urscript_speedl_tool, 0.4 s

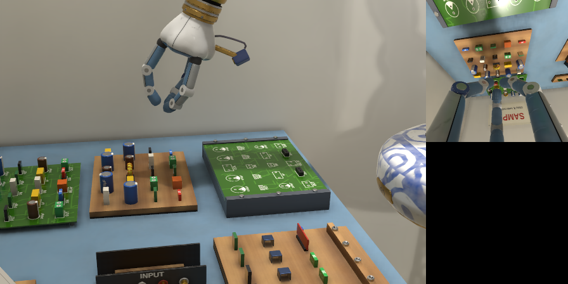R -78 302 916, -37 93 -5, -44 -22 -87, 13, tips 0 -15 145, 12 7 145, -12 7 145. Base. Camera 455, 0 38 93, 100 -1 0

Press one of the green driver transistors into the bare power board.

speedl(in_tool([0.009, -0.007, -0.004, 0.25, 0.14, 1.79]), a=5)
rq_move(250)
set_thumb([0.000, 0.012, -0.004])
set_index([-0.014, -0.008, -0.005])
set_middle([0.014, -0.007, -0.006])
set_base([0.000, 0.000, 0.000])
